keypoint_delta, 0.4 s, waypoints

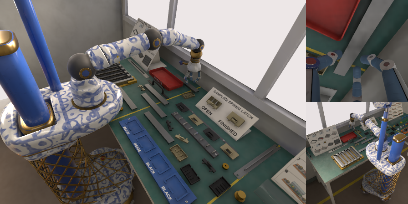R 305 634 973, 8 100 5, 84 -10 53, 35, tips 0 -42 147, 15 8 147, -15 8 147. Base. Camera 677, 4 66 75, 100 -6 0

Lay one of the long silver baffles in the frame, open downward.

R501504501495501497503500501t500495500i501500500m499501500 B500500500
